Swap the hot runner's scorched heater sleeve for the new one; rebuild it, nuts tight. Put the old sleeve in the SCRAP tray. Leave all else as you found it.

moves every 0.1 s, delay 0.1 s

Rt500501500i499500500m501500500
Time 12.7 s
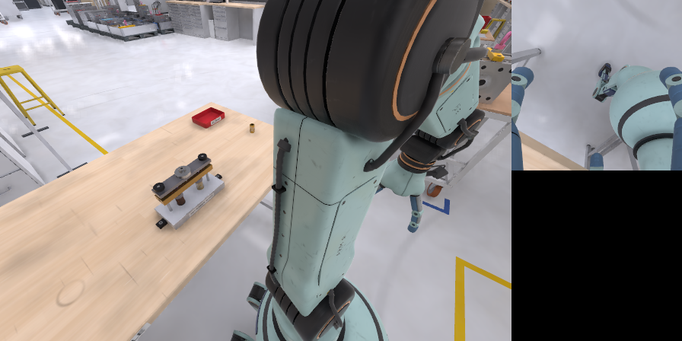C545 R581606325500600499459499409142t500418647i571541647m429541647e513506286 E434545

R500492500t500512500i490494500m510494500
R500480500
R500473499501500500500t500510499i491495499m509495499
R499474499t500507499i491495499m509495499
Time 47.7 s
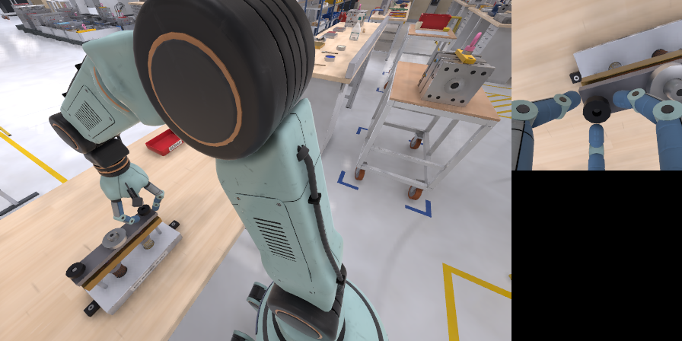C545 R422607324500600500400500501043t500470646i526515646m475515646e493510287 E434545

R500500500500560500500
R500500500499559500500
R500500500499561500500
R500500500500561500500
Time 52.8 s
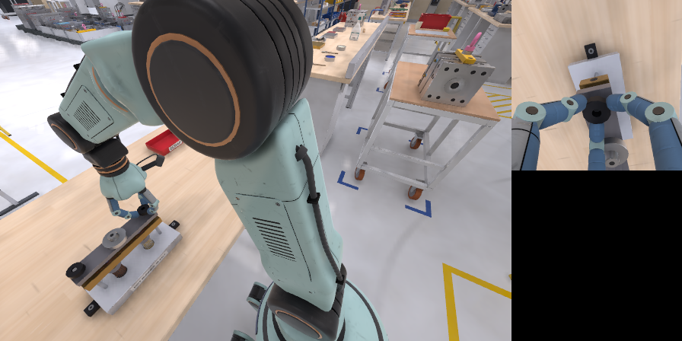C545 R422607324500600500537499407025t500479646i518510645m482510646e492510288 E434545

R500500500500469500500
R500500500500488500500m512491493
hold
hold
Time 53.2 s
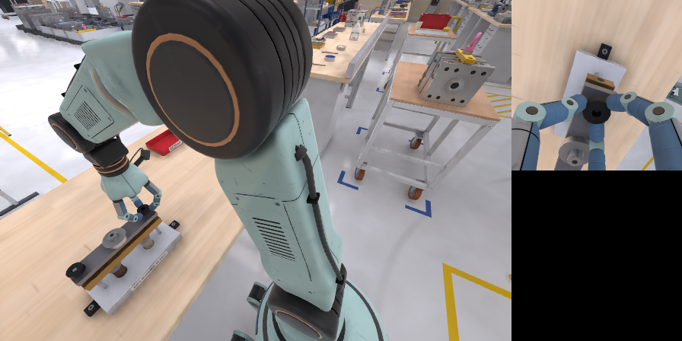C545 R422607324500600499577499436025t500479646i518510645m482510646e493510288 E434545

R500491500
R500482500
R503478500500503500500
R508479501500506500500
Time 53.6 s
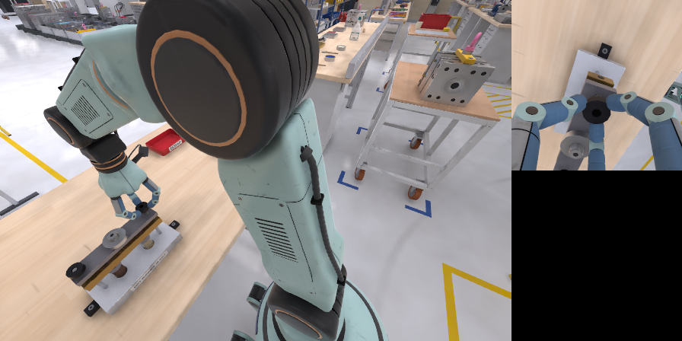C545 R422604324500600499577500436025t500479646i518510645m482510646e494509287 E434545

R519483504500515500500
R531491507500525500500
R542502510500536499500
R548513511500545499500
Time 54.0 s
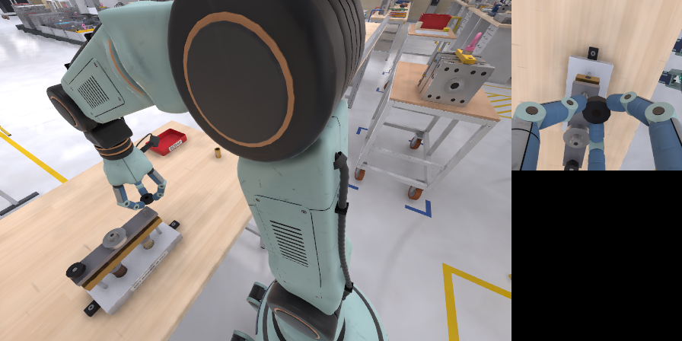C545 R432597326499600500555500416025t500479646i518510645m482510646e504506282 E434545

R544530510500548499500
R537544508500548499500
R531551507500548499500
R527554506500549499500
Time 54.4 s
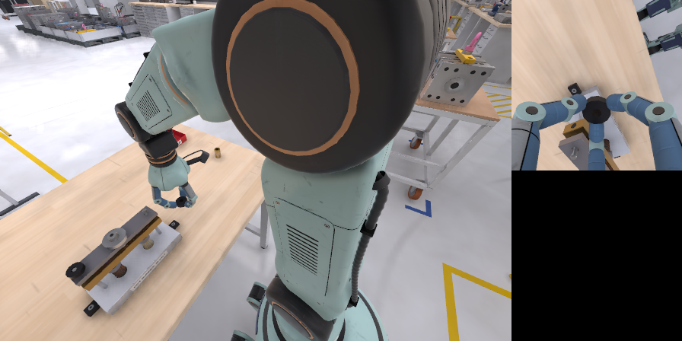C545 R450612330500600499486499401025t500479646i518510645m482510646e506506281 E434545

R517555504500548500500
R508557502500547500500
R502547501500538499500
R501537500500529499500
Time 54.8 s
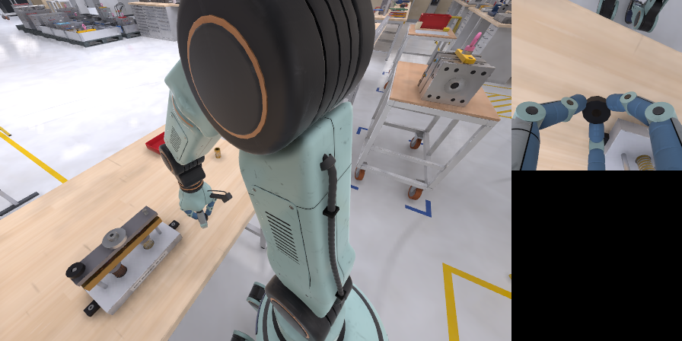C545 R456635331500600499426499433025t500479646i518510645m482510646e496509290 E434545

R500524500501517500500
R500512499501506500500
R500505499
hold
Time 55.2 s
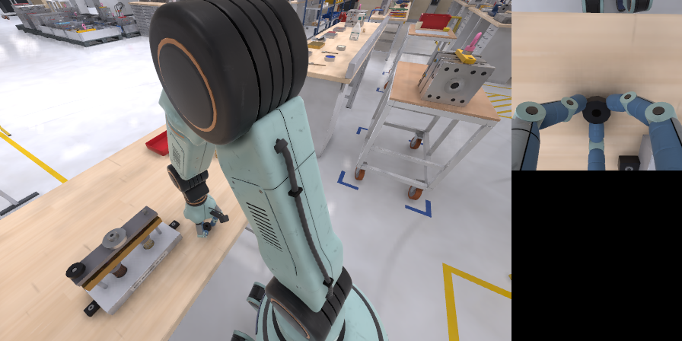C545 R456644331500600500413500450025t500479646i518510645m482510646e492511294 E434545

hold
Rt500505498i495498498m506495497
R500500500t500499500i499500500m501500500
Rt500498500i502501500m498501500
R500500500t500496500i503502500m497502500
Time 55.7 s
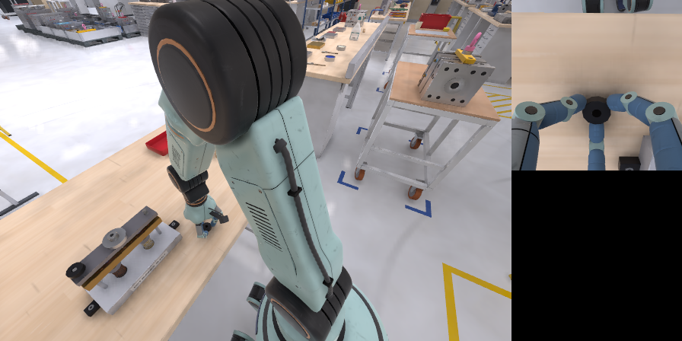C545 R456644331500600500413500450028t500477646i519511646m481511646e491511294 E434545

Rt500492500i507504500m493504500
R500498500m492504500
R500488500i505503501m495503501
R500475500
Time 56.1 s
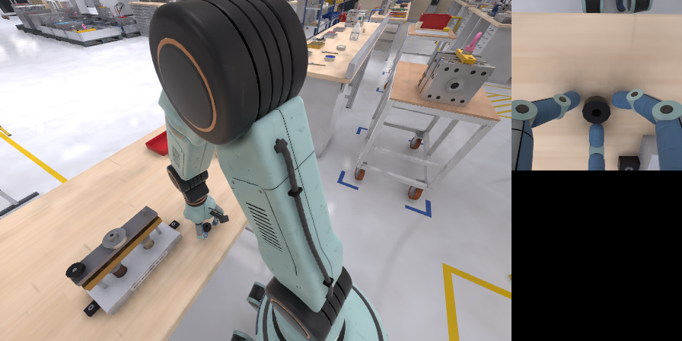C545 R456644331500600500413500450042t500470646i525514646m475514646e492511294 E434545

R500458500
R498446498500503500500
R490442491499514500500t500500501
R480444484499525500500
